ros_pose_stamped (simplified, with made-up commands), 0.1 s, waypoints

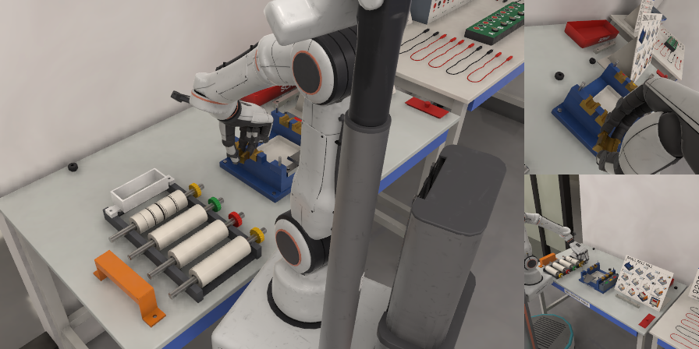R 397 -276 945, 3 -2 -100, -2 -100 2, 24, tips 21 44 176, 33 89 178, 9 89 177, -14 62 80, -32 59 72. Base. Camera -212 651 1762, 39 -67 -63, -86 -50 0
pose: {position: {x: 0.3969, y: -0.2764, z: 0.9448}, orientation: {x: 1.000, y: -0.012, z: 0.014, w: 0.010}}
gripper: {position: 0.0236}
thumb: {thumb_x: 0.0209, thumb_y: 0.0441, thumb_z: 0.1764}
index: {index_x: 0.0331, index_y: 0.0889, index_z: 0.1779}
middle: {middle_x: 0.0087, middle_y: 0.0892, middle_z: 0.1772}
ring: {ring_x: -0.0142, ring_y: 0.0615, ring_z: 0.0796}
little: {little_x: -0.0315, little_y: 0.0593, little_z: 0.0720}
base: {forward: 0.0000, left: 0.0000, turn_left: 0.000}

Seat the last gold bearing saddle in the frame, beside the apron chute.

pose: {position: {x: 0.3514, y: -0.3421, z: 0.9398}, orientation: {x: 0.991, y: -0.129, z: 0.008, w: 0.018}}
gripper: {position: 0.0093}
thumb: {thumb_x: 0.0229, thumb_y: 0.0609, thumb_z: 0.1718}
index: {index_x: 0.0327, index_y: 0.0807, index_z: 0.1760}
middle: {middle_x: 0.0081, middle_y: 0.0834, middle_z: 0.1754}
ring: {ring_x: -0.0146, ring_y: 0.0611, ring_z: 0.0799}
little: {little_x: -0.0308, little_y: 0.0592, little_z: 0.0723}
base: {forward: 0.0005, left: 0.0005, turn_left: 0.000}
